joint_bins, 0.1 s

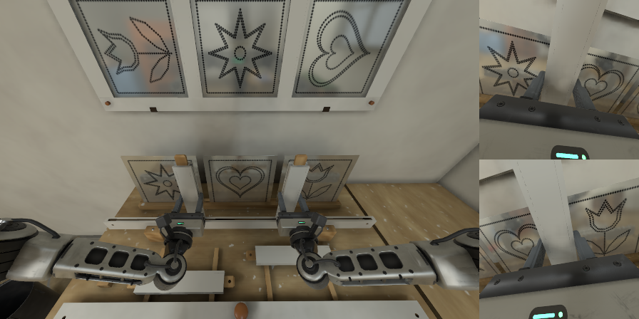R joints 51 44 -108 112 -51 -85 -64, 466 -165 951, 100 0 0, 0 -100 0, 52. L joints 55 41 -113 112 -48 -89 -62, 464 159 949, 100 0 1, 0 -100 0, 52. Torso joints 484. Base. Head 0 38. Camera 126 0 1370, 79 0 -61, 0 -100 0

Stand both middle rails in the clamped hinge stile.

128 128 128 128 128 128 127 96 128 128 128 128 128 128 128 96 128 128 128 128 128 128
